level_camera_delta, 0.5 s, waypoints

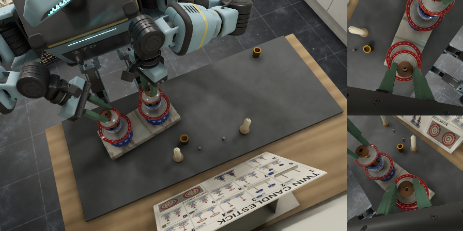R -260 699 355, 64 77 -9, -13 -1 -99, 31. L -131 702 435, -12 98 -12, -67 1 74, 31. Base. Camera 916, -7 90 44, 100 8 0

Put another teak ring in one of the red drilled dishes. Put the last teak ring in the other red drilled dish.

R499508500500500500471 L500508500500500500470 B500500500
